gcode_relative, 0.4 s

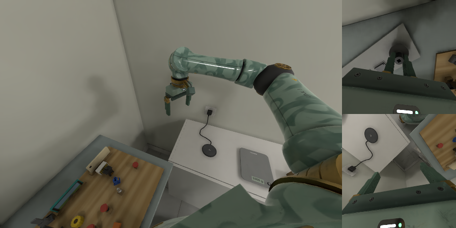R 475 -241 1189, 0 -1 -100, -23 97 -1, 110. L 290 600 920, 0 -1 -100, 31 -95 1, 21. Base. Camera 103 -34 1527, 68 -31 -67, -41 -91 0

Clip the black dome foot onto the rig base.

T2 G91 G1 X-0.2 Y0.2 Z-8.1 A0.1 B0.2 C0.0 S0.4
